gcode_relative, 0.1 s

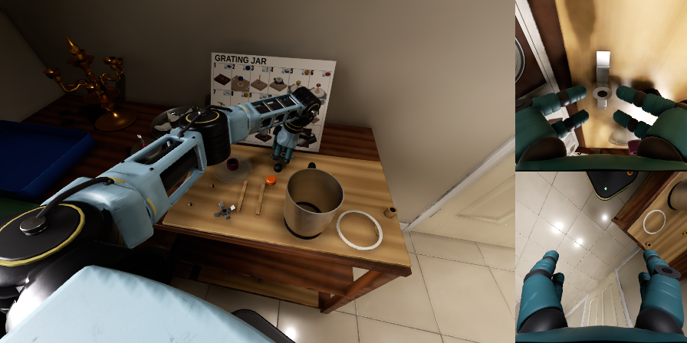R 365 -299 380, 0 0 -100, 48 88 0, 112, tips 19 -66 131, 19 66 131, -19 66 131, -19 -66 131. L 595 266 12, -12 25 -96, -90 -44 0, 33, tips 19 25 109, 19 -24 109, -19 -24 109, -19 24 109. Base. Head 33 49. Camera 119 42 526, 55 36 -75, 54 -84 0

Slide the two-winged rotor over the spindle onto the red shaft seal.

T2 G91 G1 X0.0 Y0.0 Z0.0 A0.0 B0.0 C0.0 S26.1
T2 M100 (thumb) 0.0 -6.5 0.3
T2 M100 (index) 0.0 5.0 -0.2
T2 M100 (middle) 0.0 4.5 0.7
T2 M100 (ring) 0.0 -4.5 0.7
